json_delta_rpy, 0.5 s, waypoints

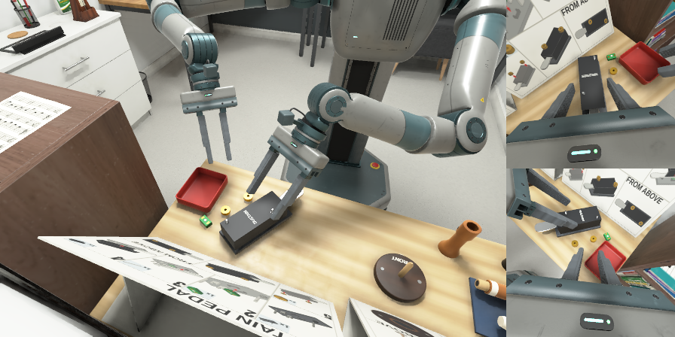R 589 -365 113, 54 27 -80, 45 -89 0, 35. L 672 -230 78, 50 -41 -77, -63 -78 0, 80. Base. Camera 1035 -145 590, -65 -19 -73, -25 97 -3

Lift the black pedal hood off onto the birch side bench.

{"right": {"position": {"x": 0.1, "y": -0.3, "z": -0.2}, "rotation": {"roll": 0.0, "pitch": -0.1, "yaw": 0.0}}, "left": {"position": {"x": 24.5, "y": -18.4, "z": -38.9}}, "base": {"forward": 0.1, "left": 0.0, "turn_left": 0.0}}
